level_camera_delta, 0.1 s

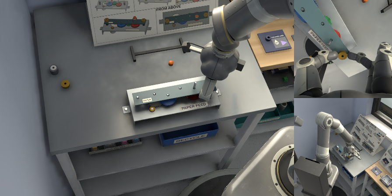R 219 940 575, 2 100 4, 40 -4 92, 25, tips 0 -26 157, 30 110 169, 0 22 159, -30 115 165. Base. Camera 1004, 3 87 49, 100 -4 0

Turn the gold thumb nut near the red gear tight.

R500500499500446500501t500500500i500503498m500500500r500500500 B500500500
